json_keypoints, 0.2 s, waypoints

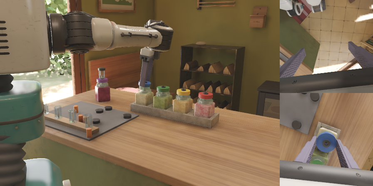R 476 -596 141, 11 13 -99, 75 -66 0, 57. L 316 197 289, 0 0 -100, 0 100 0, 128. Base. Camera -701 -144 439, 91 -33 -27, -34 -94 0
{"right": {"points": [463.0, -611.2, 259.4, 447.0, -570.9, 141.1, 504.9, -621.4, 141.0]}, "left": {"points": [316.0, 197.4, 409.2, 316.0, 271.4, 289.2, 316.3, 123.4, 289.2]}, "base": [0.0, 0.0, 0.000]}

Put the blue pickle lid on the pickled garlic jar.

{"right": {"points": [471.8, -601.0, 257.3, 451.0, -571.1, 137.6, 504.5, -617.6, 137.7]}, "left": {"points": [316.1, 197.4, 409.2, 316.1, 271.4, 289.2, 316.3, 123.4, 289.2]}}
